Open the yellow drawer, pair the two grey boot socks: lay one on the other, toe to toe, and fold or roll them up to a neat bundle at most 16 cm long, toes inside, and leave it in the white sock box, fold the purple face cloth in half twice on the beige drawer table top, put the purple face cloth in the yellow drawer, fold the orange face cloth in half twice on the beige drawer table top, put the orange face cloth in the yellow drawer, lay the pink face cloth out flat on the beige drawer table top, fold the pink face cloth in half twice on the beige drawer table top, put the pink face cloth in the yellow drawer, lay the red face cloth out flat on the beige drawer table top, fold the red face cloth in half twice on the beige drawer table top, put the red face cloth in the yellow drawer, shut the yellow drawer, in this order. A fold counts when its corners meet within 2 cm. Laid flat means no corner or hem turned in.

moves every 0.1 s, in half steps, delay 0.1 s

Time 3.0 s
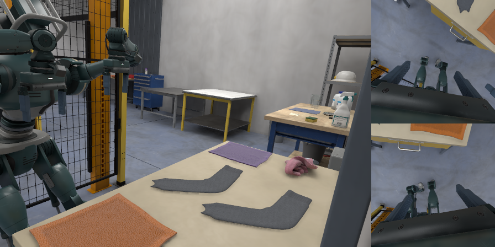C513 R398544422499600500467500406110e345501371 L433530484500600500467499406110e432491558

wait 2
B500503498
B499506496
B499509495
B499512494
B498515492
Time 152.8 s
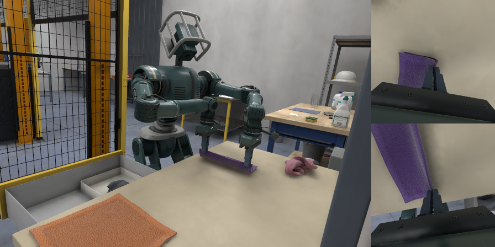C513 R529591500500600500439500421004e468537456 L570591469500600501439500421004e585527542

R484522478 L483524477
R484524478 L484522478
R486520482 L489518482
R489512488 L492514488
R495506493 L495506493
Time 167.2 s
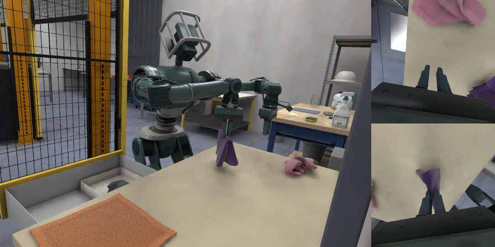C513 R549568485500600500400500492008e480524458 L605570522500600500439501421018e617516597

R498500499500466500500
R496500499500468500500
R496500499500468500500
R497500497500468500500
R497502497500468500500
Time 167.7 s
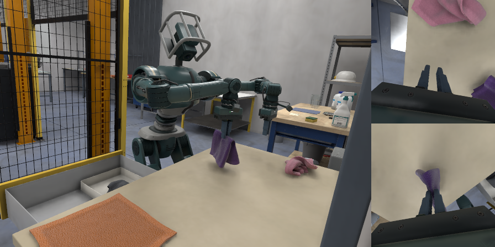C513 R548568485500600500407500462008e479524457 L605570522500600500439501421018e617516597

R497502497500468500500
R495504496498468499500
R497504495498468499500
R497504495500468500500
R497504495500468500500
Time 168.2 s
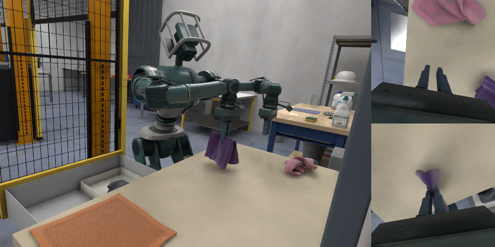C513 R547569483500600500424500435007e478525457 L605570522500600500439501421018e617516597

R495504496500468500500
R495504496500474500500
R498502496500482500500
R500502497500490500500
R500500500
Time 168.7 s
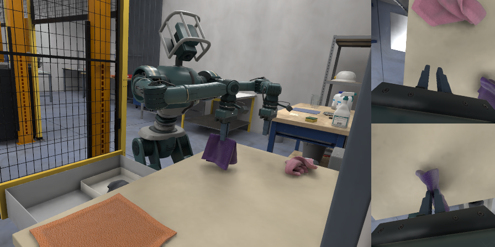C513 R546570482500600500439500421007e476525456 L605570522500600500439501421018e617516597

hold
hold
hold
hold
hold
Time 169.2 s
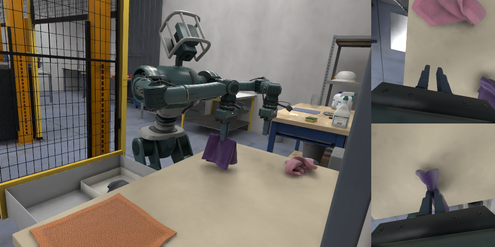C513 R546570482500600500439500421007e476525456 L605570522500600500439501421018e617516597

hold
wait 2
R497504495
R492510491
R488518487500498500500
R486520482
